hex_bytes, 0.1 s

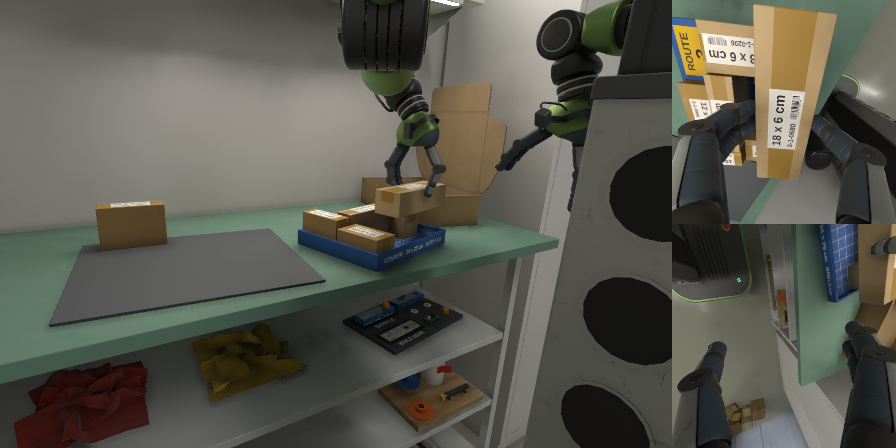R 363 98 682, -18 94 29, -49 -34 80, 126, tips 0 -75 146, 12 74 147, -12 74 147. L 168 137 808, 1 100 0, 73 0 -68, 55, tips 0 36 145, 12 -36 146, -12 -36 146. Base. Camera 277, 1 27 96, 100 -4 0

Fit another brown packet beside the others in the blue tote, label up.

8008008008008008000008008008008008008008008008008057FD86B800800800AEC800800800800800800800800800800800800
